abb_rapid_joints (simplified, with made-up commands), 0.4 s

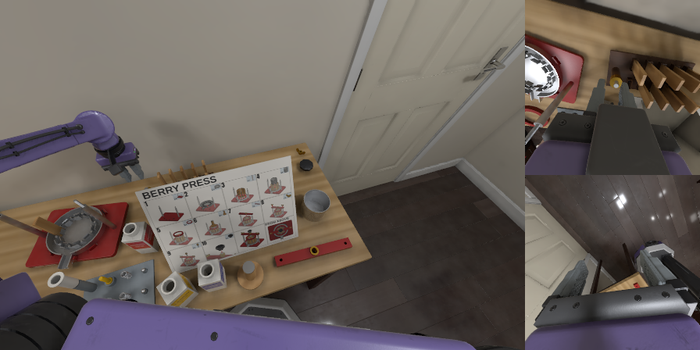R joints 147 68 29 53 -32 -118 -71, 450 -670 353, 0 0 -100, -100 6 0, 94. L joints 129 69 30 92 -54 -80 60, 486 470 152, -1 0 -100, 41 -91 -1, 28. Torso joints 796. Base. Head 6 54. Camera 123 7 722, 58 6 -81, 10 -100 0
T_ROB_R: MoveAbsJ [146.7,67.9,28.8,53.5,-31.5,-118.0,-71.0], v10, fine, tool0;
T_ROB_R: g_MoveTo 94.0;
T_ROB_L: MoveAbsJ [128.5,69.1,30.3,91.8,-54.2,-79.9,59.9], v10, fine, tool0;
T_ROB_L: g_MoveTo 28.0;
Set_torso [796.1];
Set_base [0.0,0.0,0.0];
Set_head [5.6,54.3];

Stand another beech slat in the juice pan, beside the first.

T_ROB_R: MoveAbsJ [147.2,68.1,28.7,53.9,-31.6,-118.2,-70.7], v10, fine, tool0;
T_ROB_L: MoveAbsJ [121.5,57.5,32.4,88.4,-50.3,-72.5,63.8], v200, fine, tool0;
